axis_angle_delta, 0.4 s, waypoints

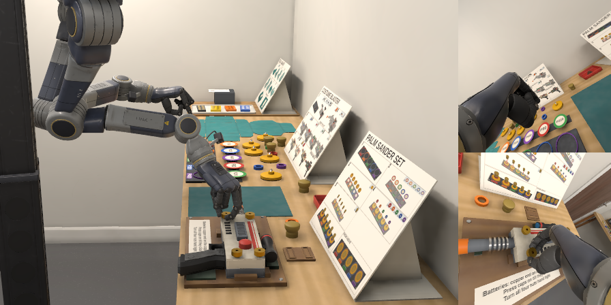R 382 -205 62, -1 0 -100, 60 -80 -1, 15, tips 15 32 124, 23 64 125, 6 60 123, -10 43 56, -22 42 51. L 409 275 220, 63 -16 -76, -74 20 -65, 0, tips 21 -44 80, 17 -48 125, 6 -44 74, -10 -40 66, -22 -39 59. Base. Camera -35 -1525 614, 30 92 -27, 95 -30 1

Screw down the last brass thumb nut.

right position: 0.4 0.3 0.0; rotation: -0.01 -0.02 -1.00 36.8; gripper: 1.7; thumb: -0.1 -0.2 0.0; index: 0.0 0.1 0.0; middle: 0.0 0.2 0.0; ring: 0.0 -0.1 0.0; little: 0.0 0.0 0.1
left position: 0.2 0.1 -0.1; rotation: -0.52 0.66 -0.54 0.1; thumb: 0.0 0.0 0.1; index: 0.0 0.0 0.0; middle: 0.0 0.0 0.0; ring: 0.0 0.0 0.0; little: 0.0 0.0 0.0
base: 0.0 0.0 0.0
